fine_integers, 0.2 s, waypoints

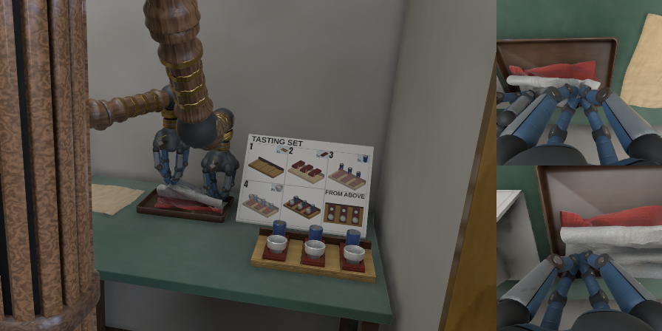R 753 -226 28, 0 0 -100, 71 70 0, 0, tips 0 -8 179, 11 0 180, 0 7 181, -11 0 180. L 701 -69 100, 0 -1 -100, -71 70 -1, 3, tips 0 12 181, 14 0 181, 1 -11 181, -13 1 181. Base. Camera -776 -558 617, 95 14 -28, 17 -98 6
75349,-22596,2828,-12087,-28995,-55,0,0,-802,17932,1057,-27,18026,-2,734,18074,-1061,-46,18015,70075,-6880,10002,-12077,28999,-168,272,0,1151,18064,1413,-25,18083,99,-1081,18064,-1315,84,18116,0,0,0

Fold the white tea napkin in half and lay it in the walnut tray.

75280,-22605,2630,-12098,-28980,-15,0,0,2169,15846,-3188,8,14554,-18,-3554,14651,3154,-12,14643,70514,-6809,10595,-12084,28999,-150,0,0,-2096,15783,-3113,-23,14598,-20,3387,14481,3196,42,14544,-6,0,-2
